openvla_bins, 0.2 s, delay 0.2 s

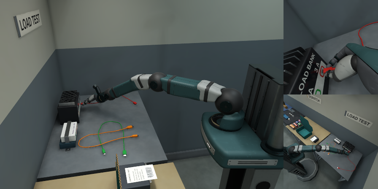R -383 55 1399, -89 45 6, -3 -19 98, 0, tips 10 38 124, 16 58 126, 6 45 63. Base. Camera 705, 0 -90 -43

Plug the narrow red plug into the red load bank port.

128 126 127 128 128 128 0 128 128 128 128 128 128 128 128 128 128 128 128
